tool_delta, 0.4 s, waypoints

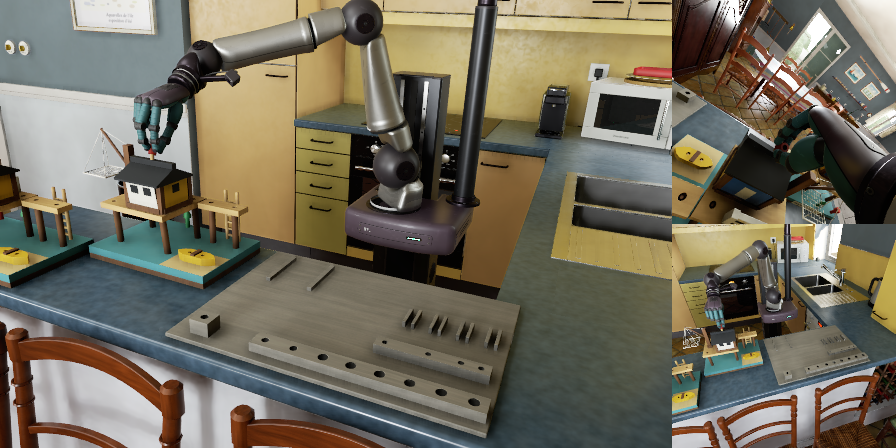R -347 254 1048, -17 93 -32, -39 -36 -85, 7, tips 15 35 124, 23 54 125, 6 60 125, -10 40 63, -21 39 57. Base. Camera 496, 1 36 93, 100 -3 0

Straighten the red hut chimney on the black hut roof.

R498505502533502501493t500511497i500495499m500493498r500500495l501500497 B500500500
